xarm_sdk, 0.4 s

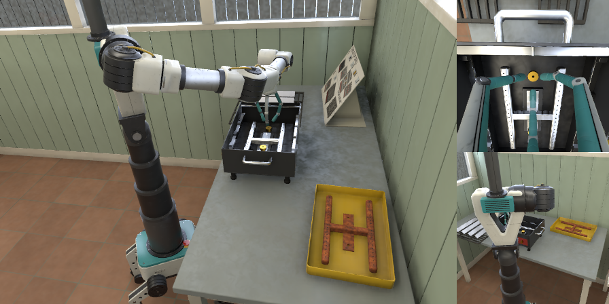R 576 85 110, -1 0 -100, 52 -85 -1, 35, tips 0 -24 199, 21 12 199, -21 13 199. Base. Camera 72 -1204 908, 19 80 -57, 95 -28 -9
arm.set_servo_cartesian([576.2, 85.5, 109.7, -179.6, 0.2, 31.6])
arm.set_gripper_position(172)
arm.move_thumb(0.0, -23.9, 199.1)
arm.move_index(20.6, 12.2, 199.3)
arm.move_middle(-21.1, 12.7, 199.4)
base.move(0.0, 0.0, 0.0)

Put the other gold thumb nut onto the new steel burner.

arm.set_servo_cartesian([577.1, 85.7, 72.8, -179.6, 0.2, 31.6])
arm.move_thumb(0.0, -24.1, 199.1)
arm.move_index(20.9, 12.4, 199.4)
arm.move_middle(-20.9, 12.7, 198.9)
base.move(0.0, -0.1, 0.0)
